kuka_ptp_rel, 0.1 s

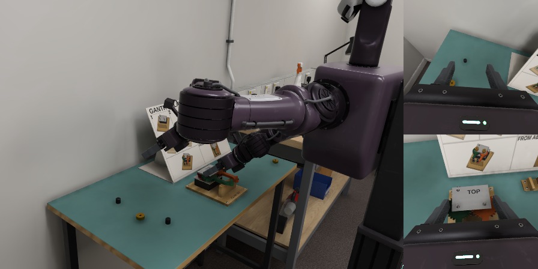R joints 48 13 -87 107 -15 -87 -84, 444 116 82, 74 13 -66, 17 -99 0, 90. L joints 142 83 -144 135 -67 -46 -23, 476 371 209, 70 32 -64, 42 -91 0, 65. Torso joints 737. Base. Camera -265 914 604, 66 -67 -35, -69 -72 6

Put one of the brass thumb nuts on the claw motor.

R: PTP_REL {A1 -0.61, A2 -0.07, A3 1.32, A4 0.60, A5 -0.50, A6 -0.67, A7 -0.82}
R: GRIP(98.0)
L: PTP_REL {A1 -0.66, A2 -1.64, A3 0.17, A4 -0.89, A5 -0.96, A6 1.62, A7 2.35}
L: GRIP(45.0)
